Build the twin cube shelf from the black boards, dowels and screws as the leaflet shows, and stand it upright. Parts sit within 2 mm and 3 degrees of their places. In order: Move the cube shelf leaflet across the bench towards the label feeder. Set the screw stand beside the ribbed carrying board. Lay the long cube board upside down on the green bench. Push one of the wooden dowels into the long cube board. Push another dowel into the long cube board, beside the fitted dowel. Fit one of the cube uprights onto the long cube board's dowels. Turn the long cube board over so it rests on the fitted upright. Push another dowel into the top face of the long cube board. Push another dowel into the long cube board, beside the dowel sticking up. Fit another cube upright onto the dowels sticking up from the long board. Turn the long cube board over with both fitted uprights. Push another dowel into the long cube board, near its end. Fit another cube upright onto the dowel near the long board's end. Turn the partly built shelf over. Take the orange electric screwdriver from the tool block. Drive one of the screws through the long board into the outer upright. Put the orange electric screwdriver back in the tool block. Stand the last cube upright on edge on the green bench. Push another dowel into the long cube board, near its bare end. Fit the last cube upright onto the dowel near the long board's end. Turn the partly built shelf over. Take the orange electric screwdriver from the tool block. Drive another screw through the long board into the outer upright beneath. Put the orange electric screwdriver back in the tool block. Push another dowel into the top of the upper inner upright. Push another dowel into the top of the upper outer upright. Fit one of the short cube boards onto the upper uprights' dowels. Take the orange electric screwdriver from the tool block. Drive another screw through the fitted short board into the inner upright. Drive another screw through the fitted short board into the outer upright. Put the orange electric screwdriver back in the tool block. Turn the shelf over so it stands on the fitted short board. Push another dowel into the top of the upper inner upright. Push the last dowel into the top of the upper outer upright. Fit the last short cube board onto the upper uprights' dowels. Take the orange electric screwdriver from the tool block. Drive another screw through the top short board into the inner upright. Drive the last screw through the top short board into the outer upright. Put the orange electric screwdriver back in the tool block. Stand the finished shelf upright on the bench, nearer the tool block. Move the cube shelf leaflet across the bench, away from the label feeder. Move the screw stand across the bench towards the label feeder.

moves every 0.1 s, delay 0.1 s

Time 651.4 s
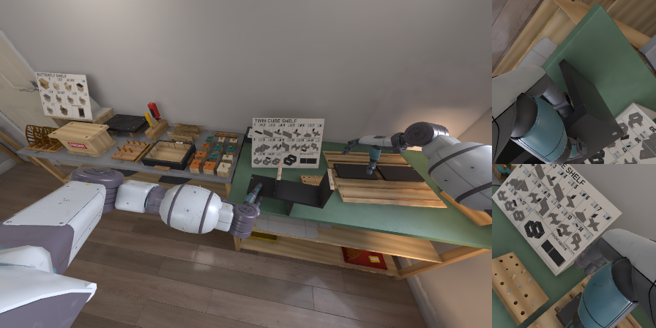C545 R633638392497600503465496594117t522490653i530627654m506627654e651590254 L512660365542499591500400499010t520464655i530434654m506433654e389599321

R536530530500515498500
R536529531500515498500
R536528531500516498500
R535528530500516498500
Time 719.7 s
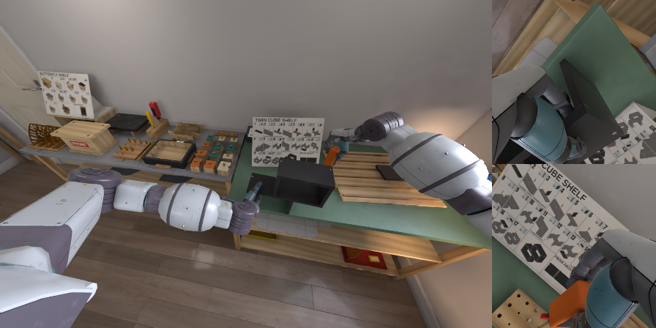C545 R600629396500600503482497598034t505528651i530578654m508587655e646590263 L512659367543500590500400500010t520462654i530433654m506432654e388599320

R499485499
R499484500
R500481500
R500477500
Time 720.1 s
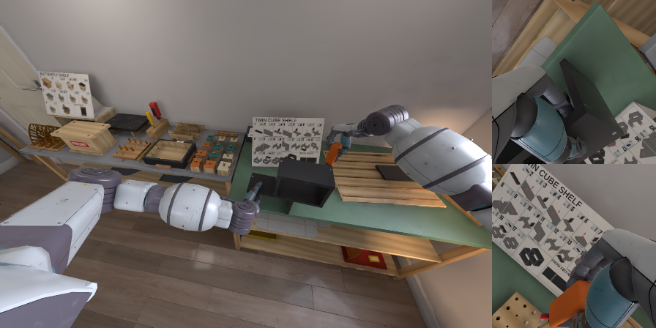C545 R600623396500600503482497598034t505528651i530578654m508587655e647588264 L512659367543500591500400499010t520462654i530433654m506432654e388599320

R500478500
R500483499
R500491499
hold
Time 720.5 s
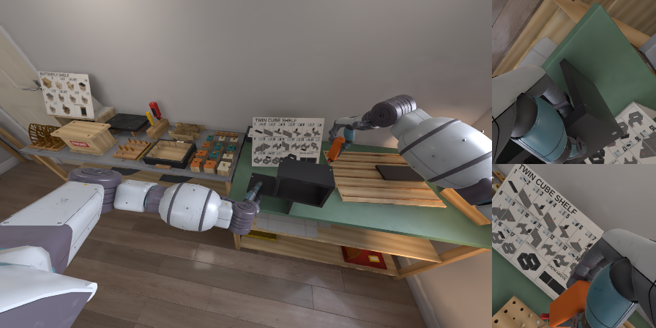C545 R600616396500600503482497598034t505528651i530578654m508587655e647586265 L512659367543500591500400499010t520462654i530433654m506432654e388599320

hold
hold
R499494499
R499487498
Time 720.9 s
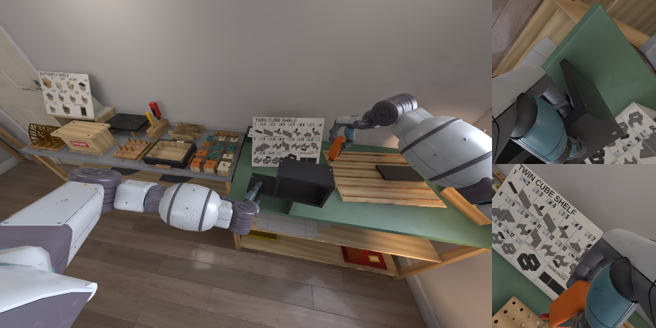C545 R600615396500600503482497598034t505528651i530578654m508587655e647585265 L512659367543500591500400500010t520462654i530433654m506432654e388599320

R497477495t513540488m499483494e504489500
R494469490e506486499
R491460485e506484498
R489456482e506485498
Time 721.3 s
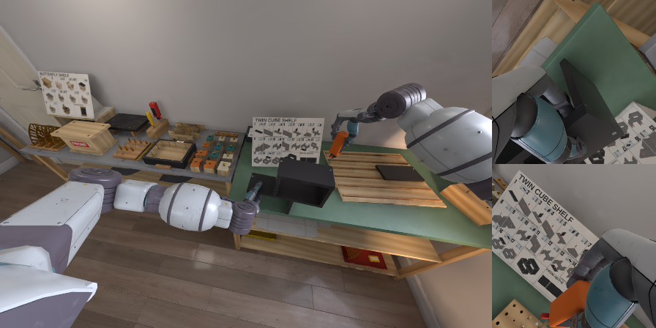C545 R599606394500600503482497598035t506528651i530578654m507587655e648582265 L512659367543500590500400499010t520462654i530433654m506432654e388599320

R487453480e506483499
R487454480
R488453481
R489452482499500501500
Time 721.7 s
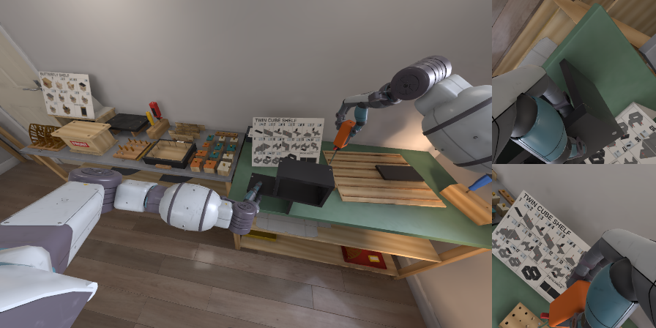C545 R594587386500600503482497598035t506528651i530578654m507587655e651575265 L512659367543500591500400500010t520462654i530433654m506432654e388599320

R489453482
R488452481
R486454479
R485457477
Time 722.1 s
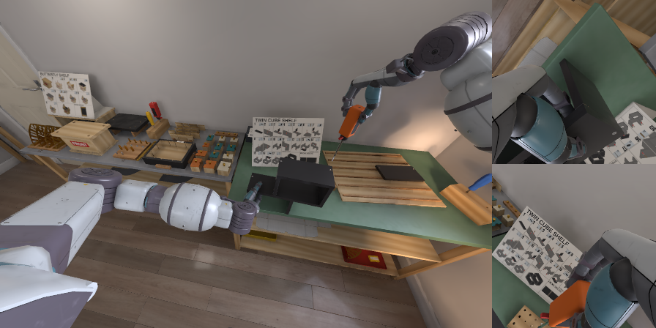C545 R588566377499600503482497598035t506528651i530578654m507587655e652567267 L512659367543500591500400499010t520462654i530433654m506432654e388599320

R483467473t510540488e504485499
R482479471500500501500
R484495473
R487507479
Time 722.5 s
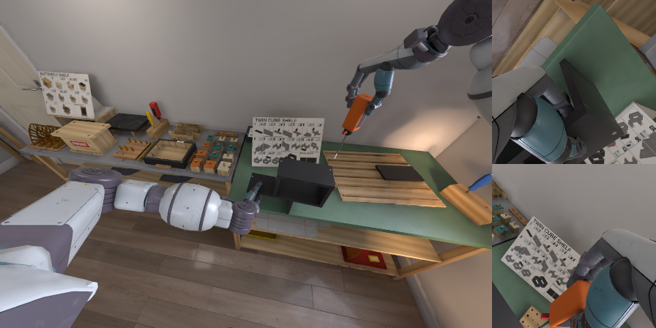C545 R582557368499600504482496598034t505528651i530578654m507587655e653563267 L512659368543500590500400500010t520462654i530433654m506432654e388599320

R492513487
R496513494
R498508498
R500503499
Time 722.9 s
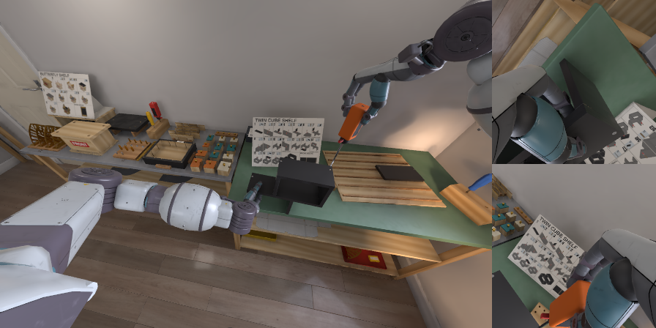C545 R579563363499600503482497598034t505528651i530578654m507587655e654565263 L512659367543500591500400500010t520462654i530433654m506432654e388599320

hold
hold
hold
hold
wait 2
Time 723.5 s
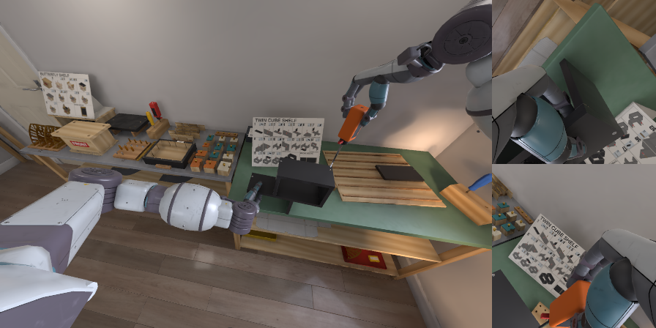C545 R579563363498600503482497598034t505528651i530578654m507587655e655565263 L512659368543500591500400500010t520462654i530433654m506432654e388599320

hold
R501501498
R503502497500500499500
R503503497
R502503498
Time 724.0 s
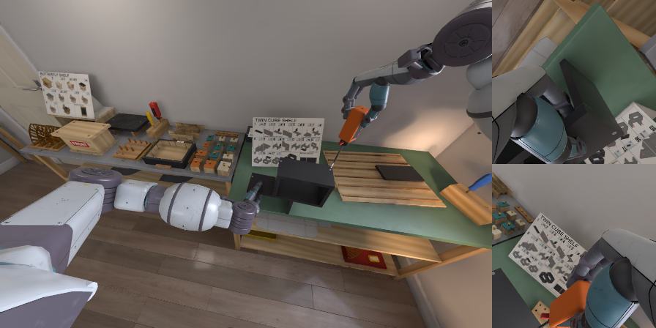C545 R580564362499600503482497598034t505528651i530578654m507587655e655566262 L512659368543500591500400500010t520462654i530433654m506432654e388599320

hold
R500501500
hold
hold
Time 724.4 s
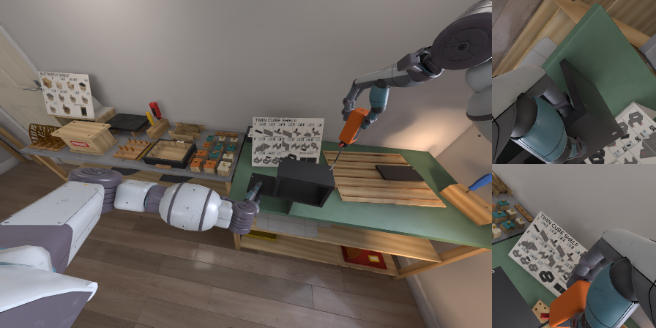C545 R580565362499600503482497598034t505528651i530578654m507587655e655566261 L512659368543500591500400500010t520462654i530433654m506432654e388599320

R500498499
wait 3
R500499500
R501500500
hold
R501500500
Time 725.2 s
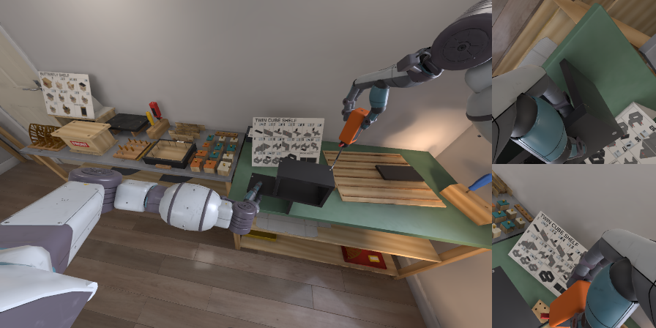C545 R581565362499600503482497598034t505528651i530578654m507587655e655566261 L512659368543500591500400500010t520462654i530433654m506432654e388599320

R500501500
R500503500
R499503500
R500503500
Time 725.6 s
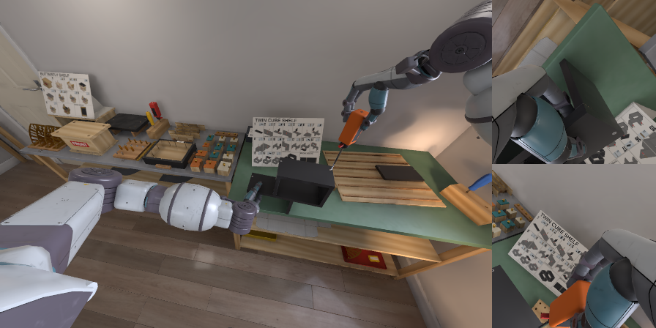C545 R581567362499600503482497598034t505528651i530578654m507587655e655567260 L512659368543500591500400500010t520462654i530433654m506432654e388599320

R500503499
R500503499
hold
Rt509540488
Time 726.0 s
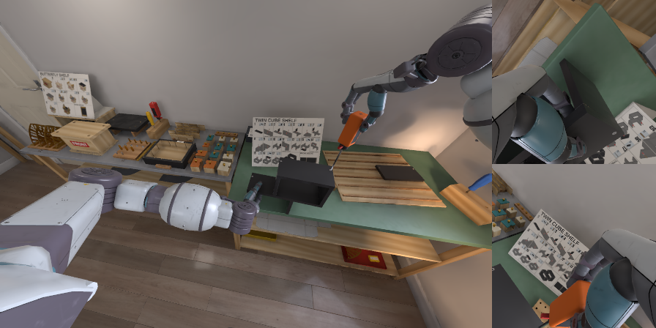C545 R581568362499600503482497598034t505528651i530578654m507587655e656567260 L512659368543500591500400500010t520462654i530433654m506432654e388599320

hold
hold
R499501499
R499503498
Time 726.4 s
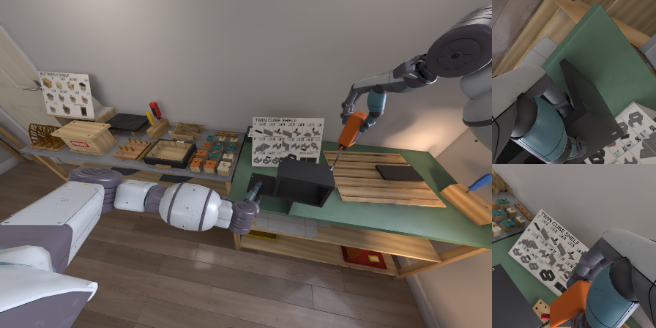C545 R581568362499600503482497598034t504528651i530578654m507587655e656567260 L512659368543500591500400500010t520462654i530433654m506432654e388599320

R499505498
R499505499
R500507500 L500500500
R500509500 L500502500
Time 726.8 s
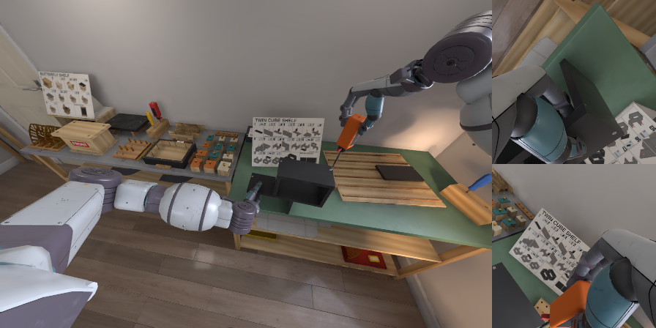C545 R580571362499600503482497598034t504528651i530578654m507587655e656568259 L512659368543500591500400500010t520463654i530433654m506432654e388599320

R500510500 L500504500
R500512500t513539489 L499506500
R500513501500500500500 L499507500t502480495m500505497
R500513502
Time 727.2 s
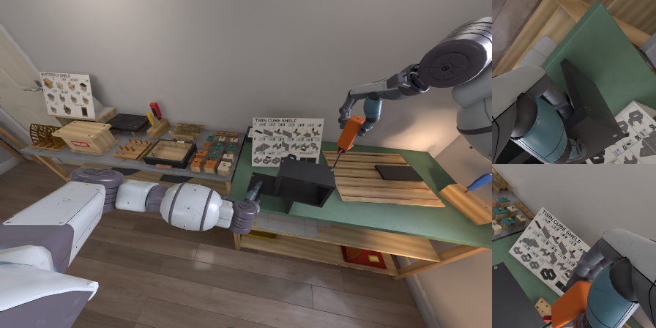C545 R581572362500600504482496598033t501529650i530577654m507588654e656569259 L513660369543499590500400499010t519466655i530436652m506435653e389600322

R501513503t522540488m499483495 Lt504476494i500504498m500502499
R501512503 L498506501i500502499
Lt505473493i500501500
hold
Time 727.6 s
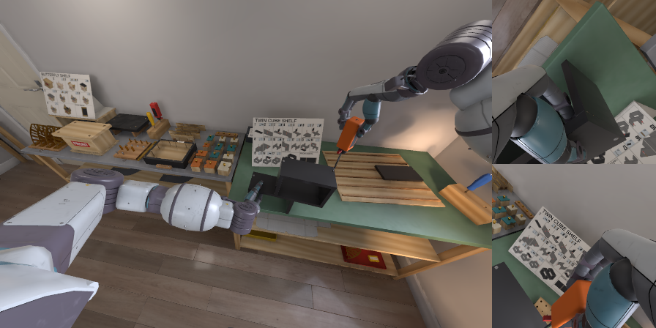C545 R581573362500600504482496598034t504528650i530578654m507587654e656569259 L513660369543499590499400499011t518469655i530439651m506437652e389600322

hold
hold
R501513503 L499508501
R501514502 L499510501
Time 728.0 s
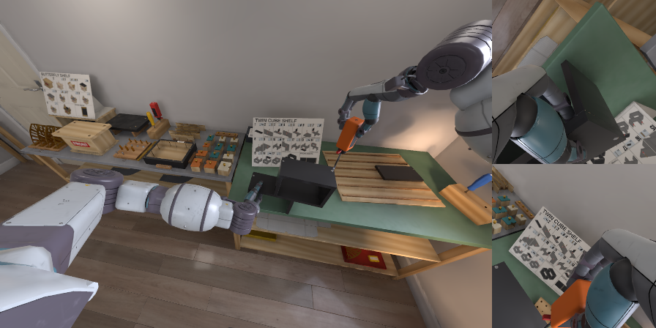C545 R580573362500600504482496598034t505528650i530578654m507587654e656569259 L513660368543499590499400499011t518469655i530438652m506437652e389600321

R502514502 L499511501
R502514503
R502515504
Lm500500501
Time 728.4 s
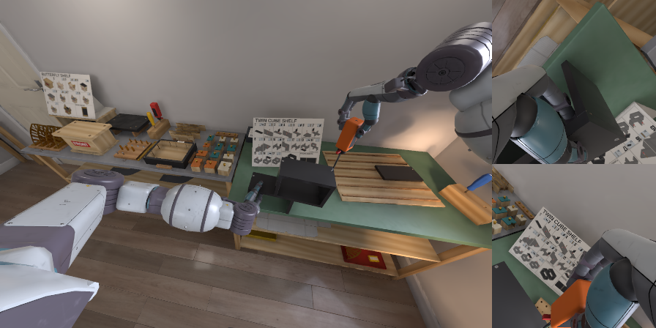C545 R581573362500600504482496598034t505528650i530578654m507587654e657570259 L513661369543498590499400498012t519471655i530439652m506437652e389601322

R502515503
hold
hold
hold
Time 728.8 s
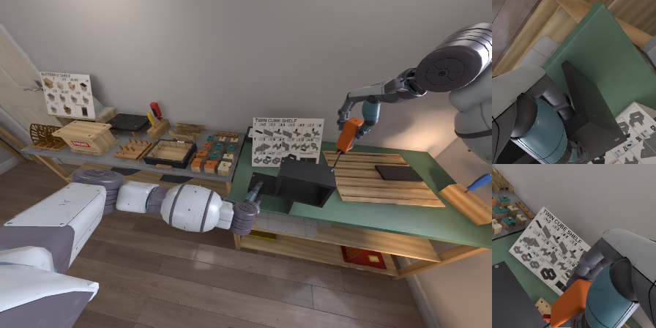C545 R580574362500600504481496598034t505528650i530578654m507587654e657570259 L513661369543498590499400498012t519471655i530439651m506437653e389601321

hold
R502515503 L499509501
R502515503
R502515503
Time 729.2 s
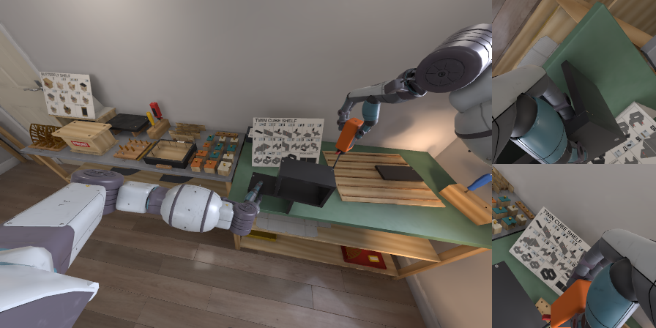C545 R580574362500600505481496598034t505528650i530578654m507587654e657570259 L513661369543498590499400498012t519471655i530439651m506437653e389601321

R502516503
L499509501
hold
R502515503
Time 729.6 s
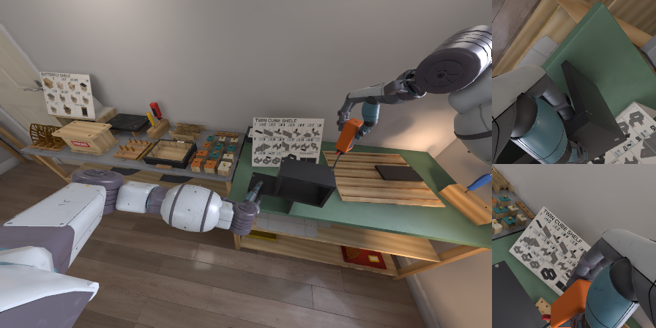C545 R580574362500600505481496598034t505528650i530578654m507587654e657570259 L513661369543498590499400498012t519470655i530439651m506437653e389601321

R502516503
hold
R502516503
hold
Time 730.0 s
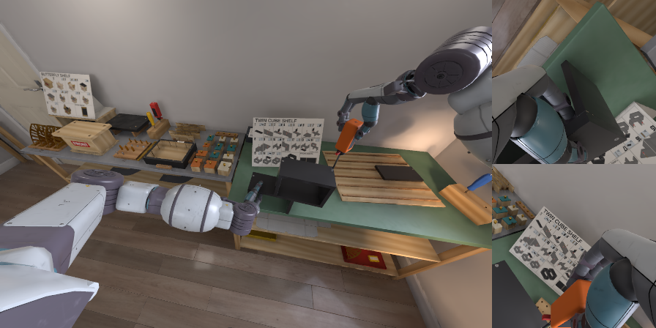C545 R580575362500600505481495598034t505528650i530578654m507588654e657570258 L513661369543498590499400498012t519470655i530439651m506437653e389601321

R502516503
hold
R502516503
hold
